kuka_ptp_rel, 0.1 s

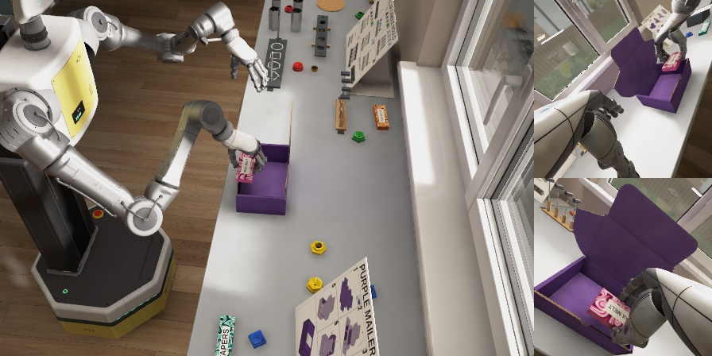R joints 41 13 -37 112 10 -108 50, 626 -45 923, 0 0 -100, 100 3 0, 45, tips 13 19 134, 25 80 135, 6 80 135, -11 79 131. L joints 26 44 -5 130 55 -93 16, 579 283 984, 8 -4 -100, -86 50 -9, 104, tips 9 10 133, 25 -112 135, 6 -113 135, -12 -113 131. Torso joints 692. Base. Camera 785 -1111 2056, -6 67 -74, 99 11 2

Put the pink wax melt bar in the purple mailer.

R: PTP_REL {A1 1.40, A2 0.39, A3 -1.96, A4 -0.55, A5 1.31, A6 0.38, A7 2.51}
R: GRIP(30.2)
L: PTP_REL {A1 0.00, A2 -0.01, A3 -0.03, A4 0.05, A5 -0.04, A6 -0.01, A7 0.03}
